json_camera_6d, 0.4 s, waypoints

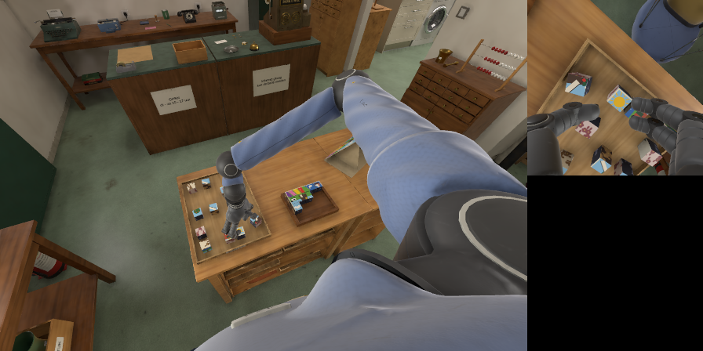R -101 216 944, 0 64 77, -53 65 -54, 44, tips 0 -34 158, 15 33 160, -15 32 160. Base. Head -28 50. Camera 960, 0 -64 -77
{"arm": {"position": [-0.101, 0.216, 0.944], "rotation": [0.847, 0.411, -0.338, -0.532, 0.651, -0.541], "gripper": 0.044, "thumb": [0.000, -0.034, 0.158], "index": [0.015, 0.033, 0.160], "middle": [-0.015, 0.032, 0.160]}, "base": [0.000, 0.000, 0.000], "head": [-0.488, 0.874]}

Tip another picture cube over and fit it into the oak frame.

{"arm": {"position": [-0.239, 0.276, 0.921], "rotation": [0.493, 0.671, -0.554, -0.870, 0.382, -0.311], "gripper": 0.044, "thumb": [0.000, -0.034, 0.158], "index": [0.015, 0.033, 0.160], "middle": [-0.015, 0.033, 0.160]}, "base": [0.000, 0.000, 0.000], "head": [-0.487, 0.874]}
